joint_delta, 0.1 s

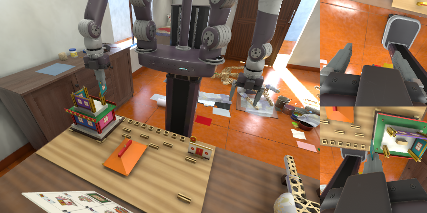R joints 9 8 35 103 1 35 -28, 396 -238 1048, 0 1 -100, 32 -95 -1, 2. L joints 61 -1 46 126 2 8 -63, 165 375 983, 1 1 -100, 0 -100 -1, 94. Torso joints 800. Base. Camera 893 280 1384, -75 -33 -58, -41 91 1

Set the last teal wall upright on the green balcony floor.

R559511477472491539594498 L499500500500498500502500 B500500500
